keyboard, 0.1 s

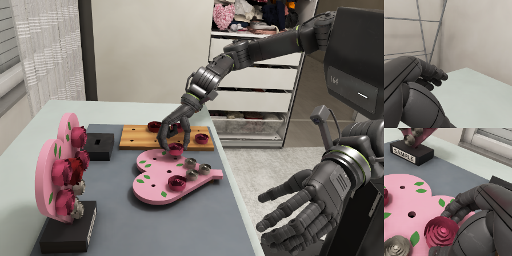R -12 404 700, 12 89 -45, -97 -1 -26, 34, tips 13 16 104, 20 63 105, 5 63 105, -8 35 48, -18 35 43. L 119 269 309, -79 61 2, 23 27 93, 81, tips 13 10 103, 18 -89 104, 3 -90 105, -11 -90 102, -24 -88 86. Base. Camera 480, 3 44 90, 100 -8 0

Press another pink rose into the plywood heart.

R> x15 thumb 0 -3 2 index 0 1 1 middle 0 1 1
